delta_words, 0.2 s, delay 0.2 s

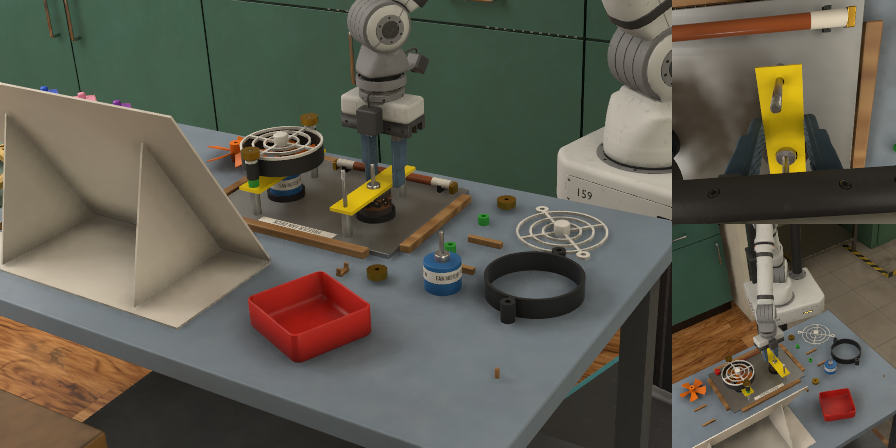R 27 640 1446, -1 100 -1, 83 1 -56, 35. Base. Camera 699, -3 44 90, 100 7 0

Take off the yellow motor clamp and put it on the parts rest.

R up 34 tipaway 0 close 10 B500500500
